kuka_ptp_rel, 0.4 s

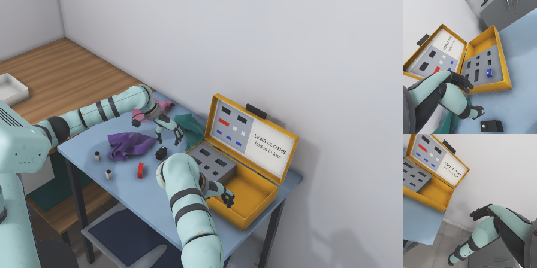R joints 108 52 -78 109 -139 98 -127, 515 -57 1083, 0 0 -100, 100 0 0, 81, tips 13 -10 103, 18 89 104, 3 90 105. L joints 41 54 -9 77 95 -84 1, 590 387 913, 1 -1 -100, -86 50 -2, 43, tips 13 -11 104, 18 -66 105, 3 -67 105. Torso joints 237. Base. Camera 159 -637 1910, 36 66 -65, 90 -44 6

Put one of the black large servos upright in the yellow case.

L: PTP_REL {A1 4.15, A2 -0.18, A3 1.28, A4 -12.32, A5 12.99, A6 -9.64, A7 -19.89}
L: GRIP(43.1)
